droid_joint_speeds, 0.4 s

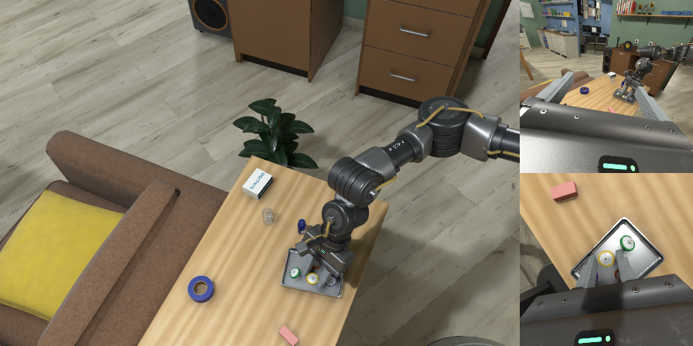R joints 79 14 -83 81 -66 -9 -97, 590 2 21, 15 40 -90, 94 -35 0, 34. L joints 15 59 15 121 -48 16 -111, 514 329 290, 61 -79 -7, -79 -60 -13, 110. Torso joints 680. Camera 460 371 1033, 30 -47 -83, -90 -44 -8

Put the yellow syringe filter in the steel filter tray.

[0.17, 0.03, 0.09, 0.13, -0.18, 0.10, 0.17, 0.69, 0.00, 0.00, 0.00, 0.00, 0.00, 0.00, 0.00, 0.00, 0.000]
